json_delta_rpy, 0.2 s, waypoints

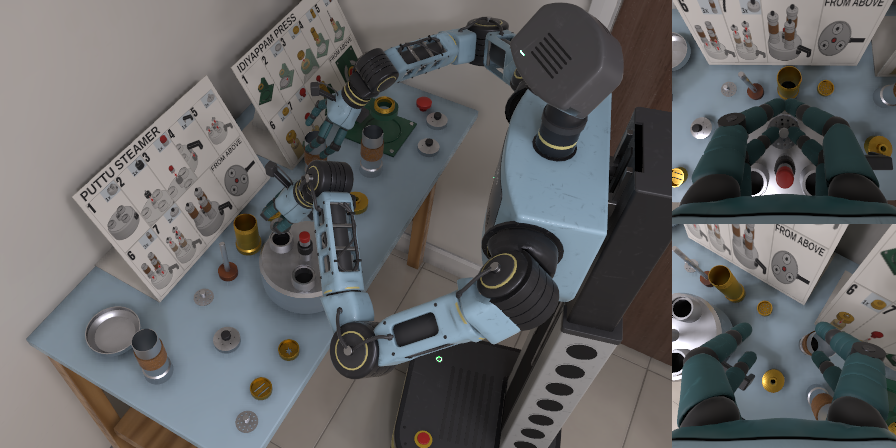R 511 -205 961, 54 16 -83, 28 -96 0, 65, tips 19 -41 131, 19 41 131, -19 41 131, -19 -41 131. L 535 15 944, 56 -15 -81, -27 -96 -1, 0, tips 19 7 130, 19 -6 130, -19 -12 132, -19 12 132. Base. Camera 187 820 2022, 16 -59 -79, -96 -26 0

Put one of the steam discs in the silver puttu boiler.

{"right": {"position": {"x": -0.2, "y": 0.6, "z": 0.1}, "thumb": {"thumb_x": 0.0, "thumb_y": 0.0, "thumb_z": 0.4}, "ring": {"ring_x": 0.0, "ring_y": -0.4, "ring_z": 0.5}}, "left": {"position": {"x": 1.9, "y": -2.8, "z": -30.7}, "rotation": {"roll": -0.4, "pitch": -0.3, "yaw": -0.2}, "thumb": {"thumb_x": 0.0, "thumb_y": -1.8, "thumb_z": -0.8}, "index": {"index_x": 0.0, "index_y": 3.2, "index_z": -1.5}, "middle": {"middle_x": 0.0, "middle_y": 7.6, "middle_z": -2.9}, "ring": {"ring_x": 0.0, "ring_y": -8.1, "ring_z": -3.7}}}
